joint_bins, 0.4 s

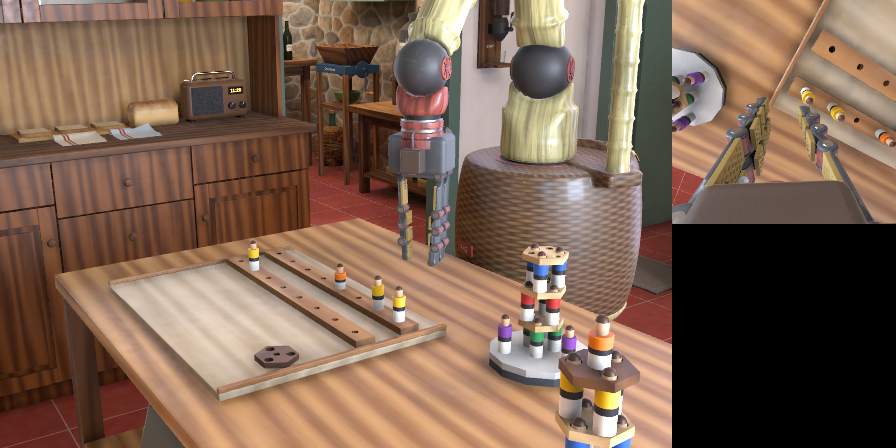R joints -41 19 32 84 1 44 -4, 484 394 154, -1 1 -100, 70 -72 -1, 34. Torso joints 268. Base. Camera 982 1478 537, -30 -91 -28, -95 32 -2

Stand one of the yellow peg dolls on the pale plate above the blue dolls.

138 137 133 125 128 117 118 67 128 128 128 128
